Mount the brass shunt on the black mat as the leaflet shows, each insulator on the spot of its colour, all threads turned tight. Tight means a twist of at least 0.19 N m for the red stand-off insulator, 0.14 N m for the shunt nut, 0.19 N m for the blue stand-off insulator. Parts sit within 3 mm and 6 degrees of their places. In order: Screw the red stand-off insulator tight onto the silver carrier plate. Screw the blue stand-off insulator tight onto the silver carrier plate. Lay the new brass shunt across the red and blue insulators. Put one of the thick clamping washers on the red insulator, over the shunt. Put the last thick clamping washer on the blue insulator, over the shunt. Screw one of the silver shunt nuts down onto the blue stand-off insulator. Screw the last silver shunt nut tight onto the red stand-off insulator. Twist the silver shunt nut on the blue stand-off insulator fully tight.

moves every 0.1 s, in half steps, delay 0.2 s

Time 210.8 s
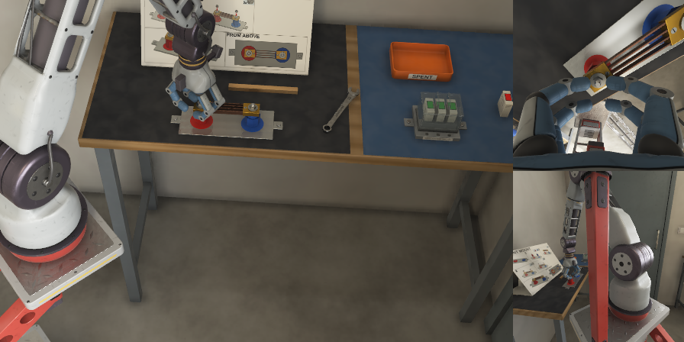C551 R474794533501600500586500449019t518482630i518518631m482517630r482483631e444651493

R516500501498398501500t500502500i500498500m500498500r500502500
R510500502500434500500t500505500i500495500m500495500r500505500
R504500503500474500500t500505500i500495500r500505500
R500500500t500504500i500495500m500495500r500505500
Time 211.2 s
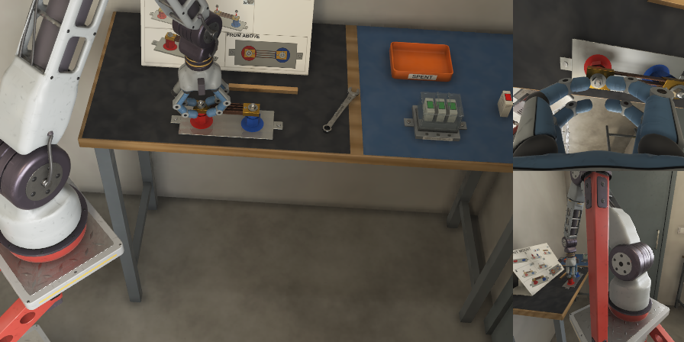C551 R477794533500600500599500513019t518482630i518518631m482517630r482483631e445652493

R500500500500500500500t500499500i500499500m500499500r500501500
Rt500504497i500492495m500492495r500508495
Rt500511492i500482487m500483488r500517488
Rt500516488i500476481m500478482r500523482
